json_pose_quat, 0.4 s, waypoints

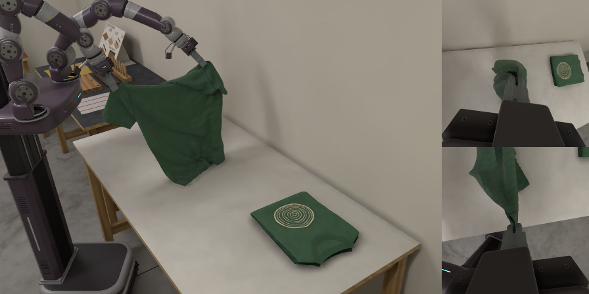R 359 -60 488, 29 13 -95, 58 -81 7, 3. L 700 174 492, 63 0 -78, 22 -96 18, 3. Base. Camera 913 -1685 1137, -7 86 -50, 100 5 -6
{"right": {"position": [0.359, -0.060, 0.488], "rotation": [0.016, -0.939, -0.304, -0.162], "gripper": 0.003}, "left": {"position": [0.700, 0.174, 0.492], "rotation": [0.049, 0.933, 0.136, 0.330], "gripper": 0.003}, "base": [0.000, 0.000, 0.000]}

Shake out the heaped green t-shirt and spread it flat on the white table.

{"right": {"position": [0.383, -0.095, 0.551], "rotation": [-0.004, -0.934, -0.269, -0.235], "gripper": 0.006}, "left": {"position": [0.725, 0.138, 0.554], "rotation": [0.074, 0.910, 0.122, 0.388]}}
